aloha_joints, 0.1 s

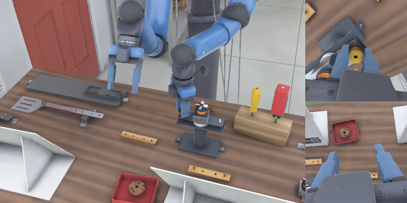R joints 25 22 123 0 -111 -2, 540 -428 320, 51 -24 -82, -39 -92 3, 66. L joints -47 47 51 0 -98 -30, 493 -233 152, 0 0 -100, -98 -22 0, 26. Torso joints 804. Base. Camera 1454 -437 1009, -77 8 -64, 15 99 -5
[-0.827, 0.817, 0.898, 0.001, -1.711, -0.520, 0.28, 0.430, 0.380, 2.155, -0.005, -1.932, -0.041, 0.70, 0.804, 0.000, 0.000, 0.000]

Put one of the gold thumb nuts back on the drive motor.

[-0.826, 0.819, 0.891, 0.003, -1.706, -0.957, 0.20, 0.431, 0.381, 2.153, -0.005, -1.931, -0.041, 0.70, 0.803, 0.000, 0.000, 0.000]
